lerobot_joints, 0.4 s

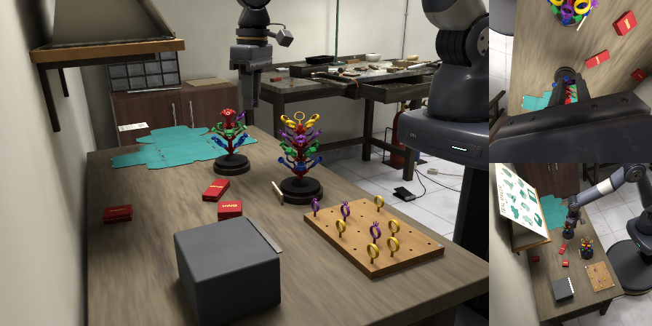R joints 18 39 77 0 59 37, 547 -156 980, 7 -2 -100, 81 58 4, 21. Torso joints 521. Base. Camera 918 552 1151, -41 -84 -36, -89 46 -6
{"j1.pos": 17.8, "j2.pos": 39.0, "j3.pos": 77.3, "j4.pos": -0.1, "j5.pos": 59.5, "j6.pos": 36.8, "grip.pos": 19, "t1.pos": 521.4, "forward.pos": 0.0, "left.pos": 0.0, "turn_left.pos": 0.0}

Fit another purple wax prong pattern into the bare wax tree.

{"j1.pos": 21.1, "j2.pos": 45.7, "j3.pos": 70.2, "j4.pos": -0.8, "j5.pos": 63.4, "j6.pos": 56.2, "grip.pos": 18, "t1.pos": 521.4, "forward.pos": 0.0, "left.pos": 0.0, "turn_left.pos": 0.0}
